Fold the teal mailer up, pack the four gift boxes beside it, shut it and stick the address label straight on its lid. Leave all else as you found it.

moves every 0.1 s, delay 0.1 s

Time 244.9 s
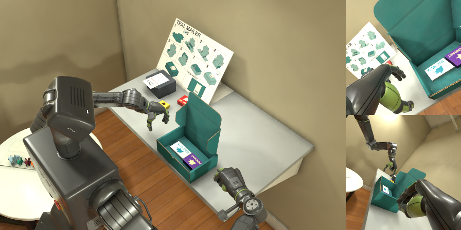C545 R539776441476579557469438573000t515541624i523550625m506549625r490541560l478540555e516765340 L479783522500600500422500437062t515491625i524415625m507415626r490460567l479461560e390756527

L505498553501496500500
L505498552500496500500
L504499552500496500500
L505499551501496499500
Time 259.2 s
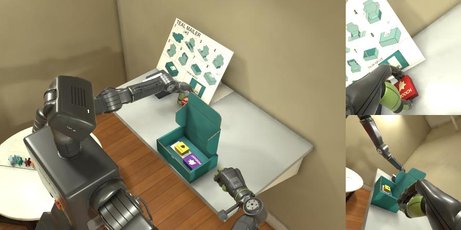C545 R539777441476579557469438573000t515541624i523550625m506549625r490541560l478540555e516765339 L512806582505600505433507426052t515487624i523419625m506420625r490460563l479461557e430749519

Lm500511498r500500497l501500497
hold
Lr500500497l500500498
L498494500
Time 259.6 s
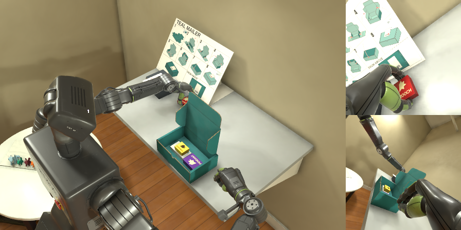C545 R539777441476579557469438573000t515541624i523550625m506549625r490541560l478540555e516765339 L512806582505600505433507426052t515487624i523420625m506420625r490460561l479461554e430749519

L499476500r500499497l500499498
L499458499
L497450494e486487513
L493452488t500479497r499499499l500499499e482489514
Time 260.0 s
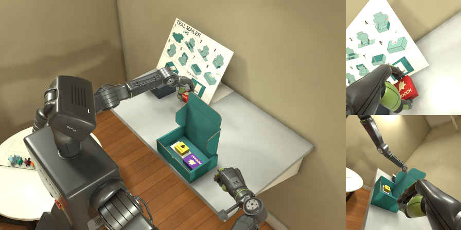C545 R539777441476579557469438573000t515541624i523550625m506549625r490541560l478540555e516765339 L512794581505600506433508426052t515487624i523420625m506420625r490460558l479460552e428747522

L487466475499502500500
L481481462499503500500
L478492455499503501500r500499499l500499499
L477498453499503501500
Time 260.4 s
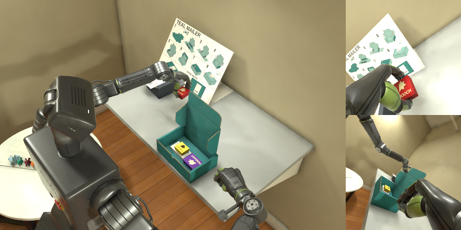C545 R539777441476579557469438573000t515541624i523550625m506549625r490541560l478540555e516765339 L506781569506600506431508428052t514487624i523420625m506420625r490459557l478459552e415747527

L477501453499504500500
L477500454499504500500r500498499
L478500453499503501500
L478501453499503501500e479504500
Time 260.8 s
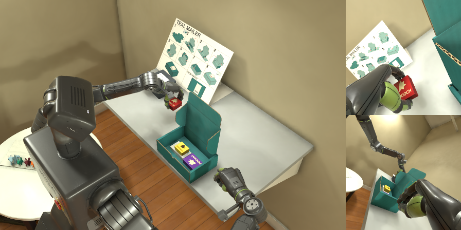C545 R539777441476579557469438573000t515541624i523550625m506549625r490541560l478540555e516765339 L496781549506600506427508432052t514487624i523420625m506420625r490457556l478458551e402753528

L477501453499504501500
L477500453499504501500
L478500453499503500500
L481500453499503500500
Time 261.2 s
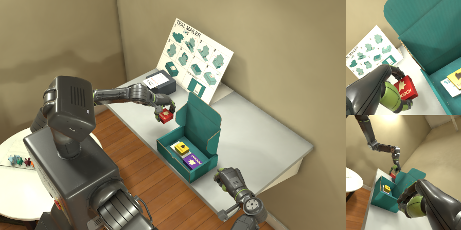C545 R539777441476579557469438573000t515541624i523550625m506549625r490541560l478540555e516765340 L486781529506600505424508436052t514487624i523420625m506420625r490457556l478458551e393755528

L490500451499503501500
L501500450499502501500
L514500452
L524500456e546511486
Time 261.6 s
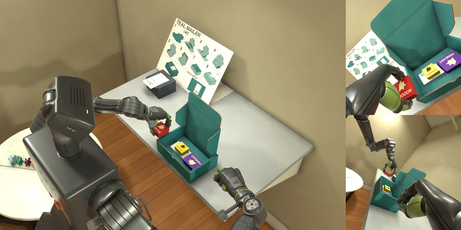C545 R539776441476579557469438573000t515541624i523550625m506549625r490541560l478540555e516765340 L484781508506600505422507438052t514487624i523420625m506420625r490457556l478458551e395759525

L531500460500501500500e550507484
L535499464e549505481
L540499473
L544499481
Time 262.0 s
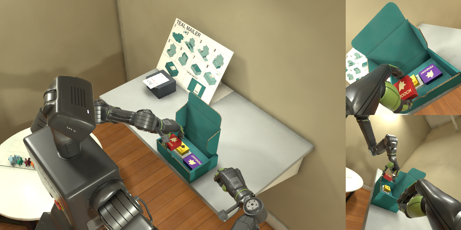C545 R539777441476579557469438573000t515541624i523550625m506549625r490541560l478540555e516765340 L498781491506600504421507439052t514487624i523420625m506420625r490457556l478458551e416763518

L544504485
L541511488
L526527493t502479497
L510539498e497512492
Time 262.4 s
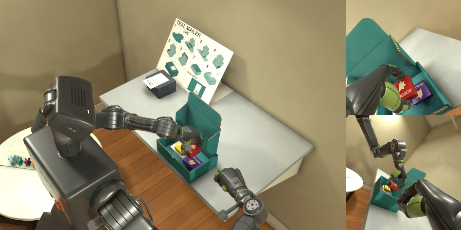C545 R539777441476579557469438573000t515541624i523550625m506549625r490541560l478540555e516765340 L517785484505600504421507439052t514487624i523420625m506420625r490457556l478458551e433763508

L500536501e492511496
L498523501
L498510500
L499503500
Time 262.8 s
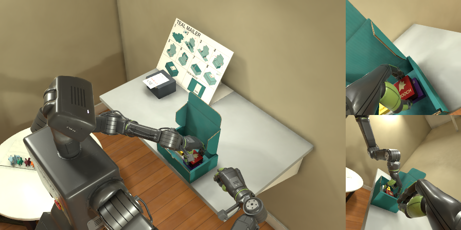C545 R539777441476579557469439573000t515541624i523550625m506549625r490541560l478540555e516765340 L518799484506600504421507439052t514487624i523420625m506420625r490457556l478458551e431767505

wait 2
Lt502484498i500508499m500508498
Lt501495500i500503500m500503500
Lt500501500i500499500m500499500
Lt500503500i500497500m500497500
Lt500504500i500495500m500495500
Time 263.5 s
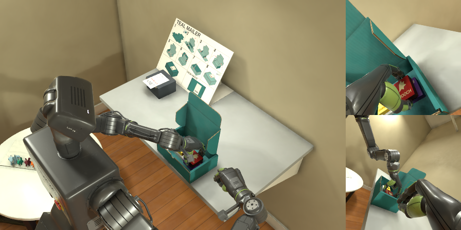C545 R539777441476579557469438573000t515541624i523550625m506549625r490541560l478540555e516765340 L519799484506600504421507439054t514489625i524420625m506420625r490457556l478458551e431767505

Lt500506500i500492500m500492500r500502504l500502504
Li500495500m500495500l500501503
Lt501502500r500502507l501502506
Ll500500503
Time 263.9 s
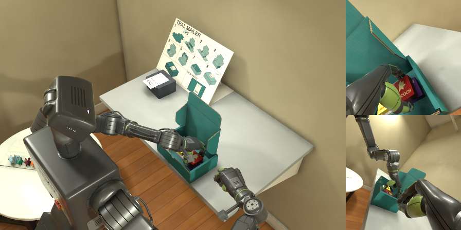C545 R539777441476579557469438573000t515541624i523550625m506549625r490541560l478540555e516765340 L518799484506600504421507439067t514494625i524412625m506412625r490458559l478459553e430768505

Ll500500503
Lr500500502l500500502
Lr500500502
Lr500500502
R498499501500500501500i500499500m500500499 L499496501t500494500i500506500m500506500r500501502l501501502
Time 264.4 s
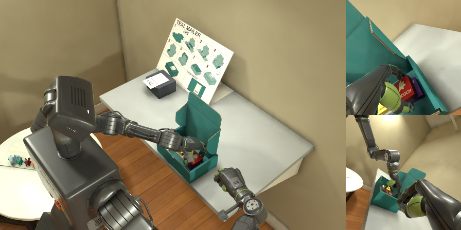C545 R539777441476579557469438573000t515541624i523550625m506549625r490541560l478540555e516765340 L518799484506600504421507439067t515494624i524412625m506412625r490459564l478460558e430768505

R493501502500503507500t500494501i501509502m501510502r500500502l501499501 L499480501t500488500i500512500m500512500
R488503504499506513500t500475502i502527503m501528503r500499503l500500502 L499463501i500512500m500512500
R486504504498507516500t501468502i501539500m501539501r500498504l500500503 L498455500t500495500i500512500m500512500
R486504504499507517500t500467499i499528499m499530499l500500502 L496455501501501500500t500498500i500502500m500502500e512481508
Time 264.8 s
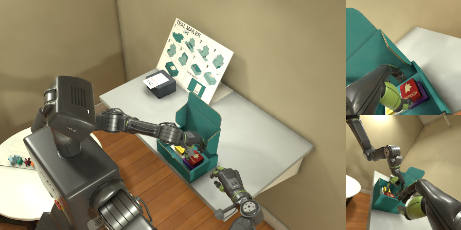C545 R536778443469576557482436575024t515528626i525566628m507567628r491541562l479540557e514766339 L518788484506600504421507439045t515484625i524424625m506424625r490460566l479461560e432765506

R486504505499507517500i498517497m499518497r500500502l500500502 L493457504501502500500t501489498i499505499m500505498r500499498l500500498e507480511
R486503505499507517500i499507499 L489457507501503499500t500496500i500504500m500504500r500499500l500500499
R486503505499507517500i500504499r500501501l500499501 L486458508501505498500t500496500l500500501
R485503505499507517500t500499500m500501500 L484459509501505498500t499498501r500500501l500500501
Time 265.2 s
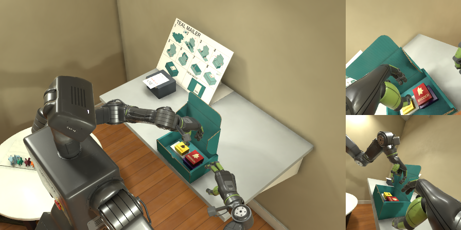C545 R530780445456566561508436576074t515502624i524591626m506592625r491540565l478540559e510769337 L515770486508600506419509442033t516478624i523430625m506430625r490459565l479461559e435757510

R485503506499506517500 L484459509501505498500t500493499i500502499m500502499
R486503506499506517500 L485460510501505499500t500498500i500500499m500501500
R487502505499507516500 L492459512501504499500i500499500m500499500
R487502505498507516500e493501493 L501460514501503499500i500499501m500499501e503469513
